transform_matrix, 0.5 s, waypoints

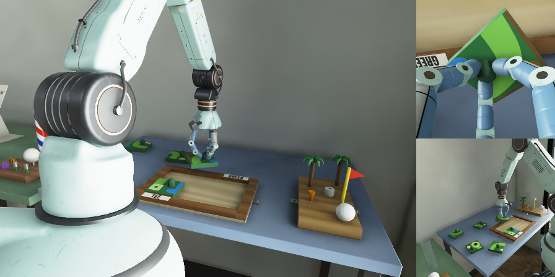R 388 -196 89, -1 -1 -100, 82 57 -1, 14, tips 0 -14 146, 14 8 146, -12 7 146. Base. Camera -491 -199 410, 96 0 -29, 1 -100 4
matrix: -0.572 0.820 -0.007 0.388 0.820 0.572 -0.006 -0.196 -0.001 -0.010 -1.000 0.089; gripper: 0.014; thumb: 0.000 -0.014 0.146; index: 0.014 0.008 0.146; middle: -0.012 0.007 0.146
base: 0.000 0.000 0.000

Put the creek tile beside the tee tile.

matrix: -0.236 0.971 -0.017 0.361 0.972 0.236 -0.003 -0.144 0.001 -0.018 -1.000 0.084; gripper: 0.000; thumb: 0.000 0.005 0.135; index: -0.010 -0.007 0.129; middle: 0.013 -0.007 0.128
